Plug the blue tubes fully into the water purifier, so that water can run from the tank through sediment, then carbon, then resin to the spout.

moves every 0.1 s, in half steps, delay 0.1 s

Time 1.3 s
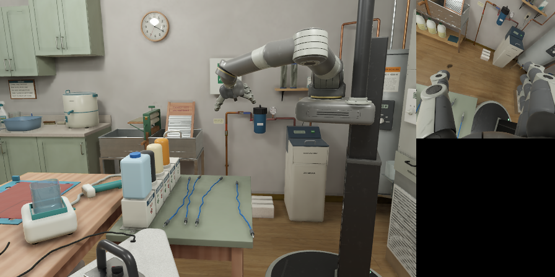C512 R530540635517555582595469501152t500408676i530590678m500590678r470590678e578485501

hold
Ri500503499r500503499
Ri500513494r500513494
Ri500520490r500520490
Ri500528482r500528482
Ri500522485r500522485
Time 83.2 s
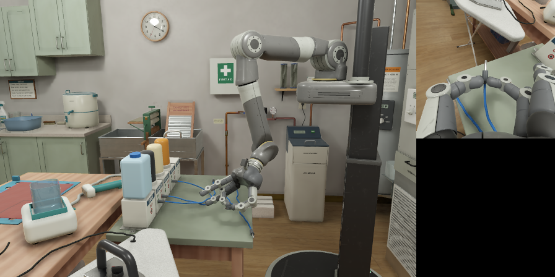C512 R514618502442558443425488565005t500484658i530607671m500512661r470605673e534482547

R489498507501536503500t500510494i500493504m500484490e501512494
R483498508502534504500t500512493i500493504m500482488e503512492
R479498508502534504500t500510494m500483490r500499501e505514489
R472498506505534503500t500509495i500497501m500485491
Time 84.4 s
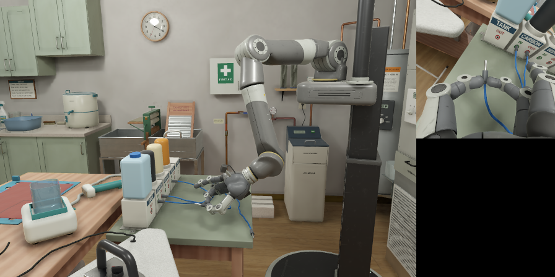C512 R492619508419559507489473596005t500484658i530594676m500512661r470601674e538487538

R429514505512530491500
R420518507511528490500
R419524509507526488500
R428524509504518490500
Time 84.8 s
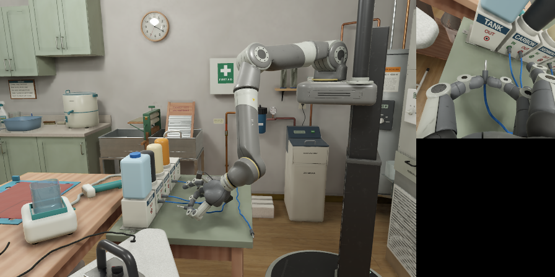C512 R476623510428562531510464593005t500484658i530594676m500512661r470601674e539495537

R444520507500510493500
R469508504
hold
Rt500512492m500480487
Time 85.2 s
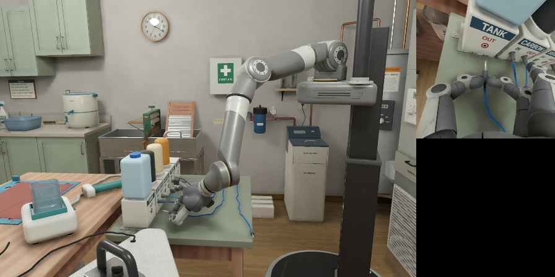C512 R464627512435565539517462591005t500484658i530594676m500512661r470601674e539505539

Rt500509495i500498501m500485491r500505497
R497500501t500507496m500489493
R490500501i500499500r500506496
R483500501
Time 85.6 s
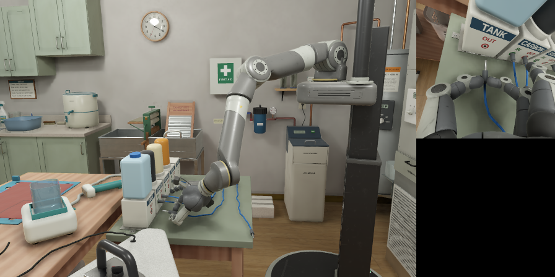C512 R464627512435565539517463591005t500484658i530593677m500512661r470603673e539505539

R480500502i500501499
R479500503
R479500503499500497500
R480500502
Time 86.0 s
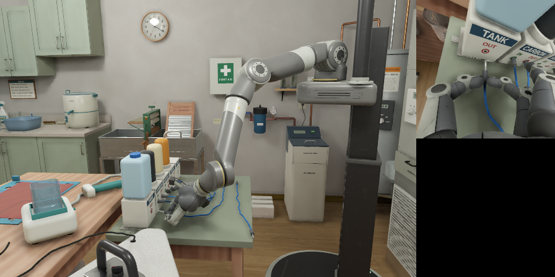C512 R459627512435565539516462591005t500484658i530593676m500512661r470603674e539507540

R483500501500498500500
R487502501
R489502503
R490504501
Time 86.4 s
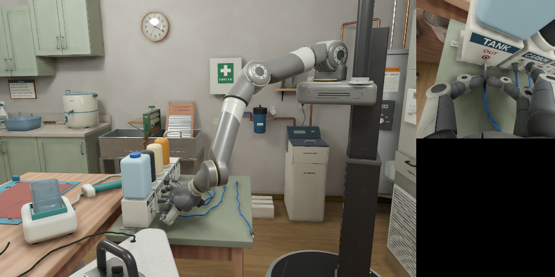C512 R456627513435566538516462591005t500484658i530594676m500512661r470603674e539509541

R490502501
R493502500498502499500
R496496500497506493500
R497490498499508487500
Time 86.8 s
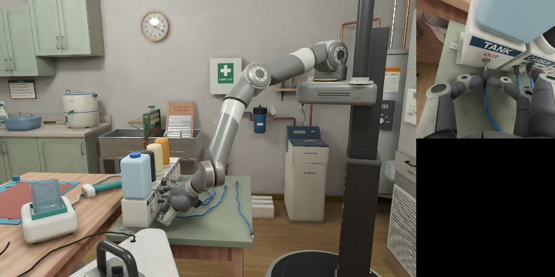C512 R454628513436566538516463591005t500484658i530594676m500512661r470603674e540511541

R494486499498508485500
R496488500498508485500
R490490501497508489500
R489496503499506494500i500501500m500488493
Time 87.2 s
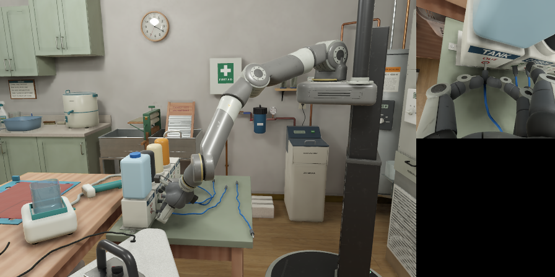C512 R453626513446573541518462591005t500484658i530594676m500512661r470602674e539511542

R491498504m500489494
Rt500508495m500487492
Rt500510495m500484491
Rt500511494m500482490
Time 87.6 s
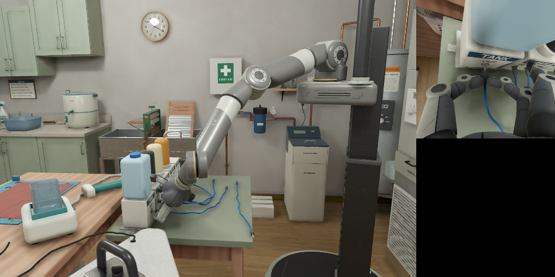C512 R452626513449575542519462591005t500484658i530595676m500512661r470602674e540513542

Rt500513492m500480487
R500500500500500500500
hold
hold
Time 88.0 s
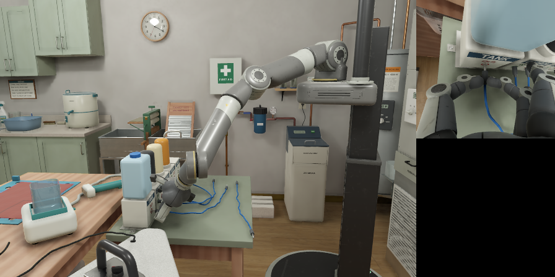C512 R452626513449575542519462591005t500484658i530595676m500512661r470602674e540513542

hold
R500500500
hold
hold
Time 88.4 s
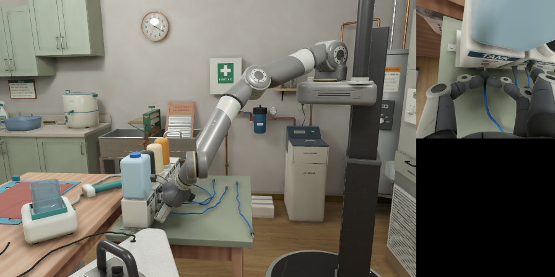C512 R452626513449575542519462591005t500484658i530595676m500512661r470602674e540513542

hold
Rt500511493m500482489
R498498503t500505497m500492496r500502499
R496498502t500499500m500501500r500501500
R496498502t500498500m500502500
Rt500496500m500503500
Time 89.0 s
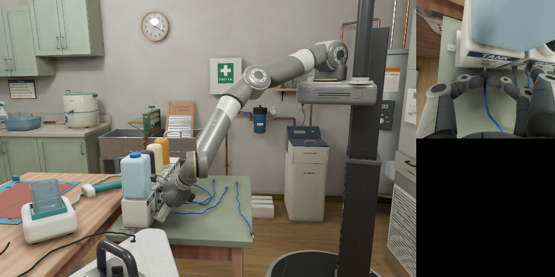C512 R452626513449575542519462591006t500483658i530595676m500513661r470603674e540513542

Rt500494500i500505497m500507500r500504497
Ri500519490m500507500r500513492
Ri500518490r500513491
Ri500521486r500514490
